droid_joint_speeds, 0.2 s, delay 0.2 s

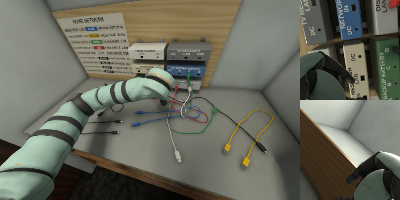R joints 83 32 24 116 -141 66 131, 541 -206 527, 92 37 9, -26 42 87, 16, tips 13 20 105, 12 60 105, 5 36 62. L joints 87 45 -51 115 63 -141 79, 625 161 167, 44 69 -58, -90 34 -28, 16, tips 13 -19 104, 13 -59 105, 5 -36 62. Torso joints 114. Base. Head 17 27. Camera 245 26 415, 67 26 -70, 27 -96 -9

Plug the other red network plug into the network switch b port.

[0.01, 0.00, 0.00, 0.00, 0.00, 0.00, 0.00, 0.80, 0.000, 0.000, 0.000, 0.000, 0.000, 0.000, 0.000, 0.000, 0.000, -0.04, -0.38, -0.07, -0.83, 0.17, -0.05, 0.15, 0.80, 0.000, 0.000, 0.000, 0.000, 0.000, 0.000, 0.000, 0.000, 0.000, -0.001, 0.000, 0.000, 0.00, 0.00, 0.00]
